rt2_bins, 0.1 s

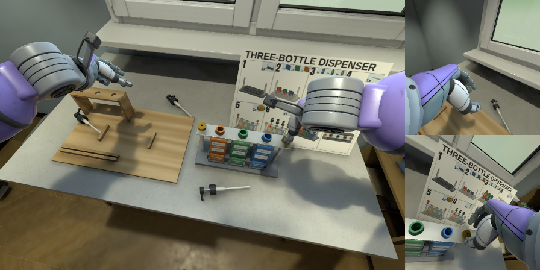R 448 -211 183, 0 0 -100, 87 -50 0, 32, tips 14 23 124, 24 70 125, 6 71 125, -10 40 66. L 563 245 243, 44 -44 -78, -71 -71 0, 34, tips 15 -22 125, 24 -71 125, 7 -71 125, -10 -40 66. Base. Head 3 54. Camera 148 3 573, 58 3 -81, 5 -100 0

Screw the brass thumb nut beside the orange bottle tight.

0 128 128 128 128 128 128 169 128 128 128 128 128 128 128 128 128 128 128 128 128 128 128 128 128 128 164 128 128 128 128 128 128 128 128 128 128 128 128 129 133 128 128 128
